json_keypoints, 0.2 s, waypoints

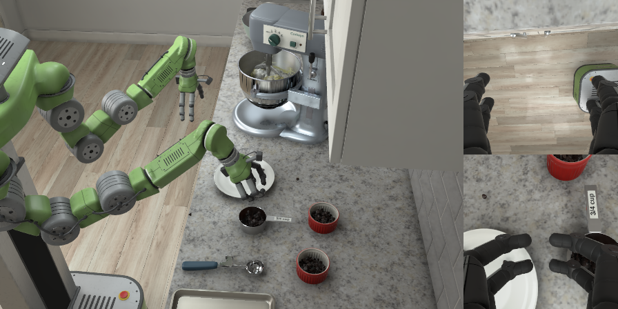R 715 89 63, 55 2 -83, 2 -100 -1, 19, tips 19 -18 131, 18 18 131, -18 18 131, -18 -18 131. L 417 551 32, 3 2 -100, -9 -100 -2, 126, tips 18 74 147, 18 -74 147, -18 -74 147, -18 74 147. Camera 793 -962 1136, -11 74 -66, 99 12 -3
{"right": {"points": [649.1, 86.9, 163.3, 715.0, 108.8, 63.5, 715.7, 69.5, 63.0], "thumb": [18.6, -17.7, 130.7], "index": [18.4, 17.6, 130.5], "middle": [-18.4, 17.6, 130.9], "ring": [-18.4, -18.0, 130.9]}, "left": {"points": [413.5, 548.9, 151.6, 410.3, 478.0, 30.4, 423.4, 623.4, 33.0], "thumb": [18.4, 74.0, 146.6], "index": [18.4, -74.1, 146.5], "middle": [-18.4, -74.1, 146.5], "ring": [-18.4, 74.1, 146.5]}}

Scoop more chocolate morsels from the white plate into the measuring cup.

{"right": {"points": [658.0, 152.6, 154.7, 717.7, 162.6, 49.3, 711.5, 124.0, 49.3], "thumb": [18.6, -18.1, 130.7], "index": [18.4, 18.4, 130.6], "middle": [-18.4, 16.9, 130.6], "ring": [-18.4, -18.1, 130.9]}, "left": {"points": [414.1, 548.6, 151.4, 409.8, 477.2, 30.5, 424.2, 622.6, 32.4]}}
